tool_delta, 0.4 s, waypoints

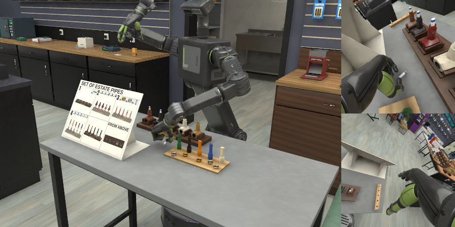R -205 194 1713, 0 100 0, -83 0 -55, 96, tips 15 -12 123, 21 106 124, 4 106 125, -13 107 122, -28 104 102. L -25 624 1352, 12 97 19, 84 0 -54, 9, tips 17 -30 106, 18 -64 108, 6 -44 74, -10 -40 66, -21 -39 60. Base. Camera 642, 0 34 94, 100 -1 0

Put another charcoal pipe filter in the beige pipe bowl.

R500500500 L498501503504505467499t500501499i500500500m500500500r500500500l500500500 B500500500
